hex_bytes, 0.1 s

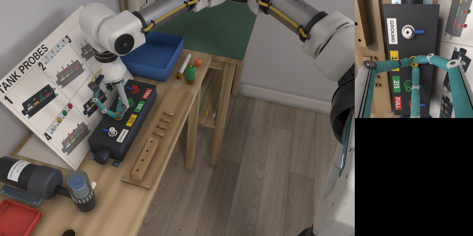R -167 662 631, 0 100 0, -67 0 74, 8, tips 0 -10 199, 11 0 199, -6 8 198. Base. Camera 741, 1 73 68, 100 -1 0

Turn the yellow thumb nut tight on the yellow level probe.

800800800800800800FFF7FA7A08268B27DD83A7C9897834800800800
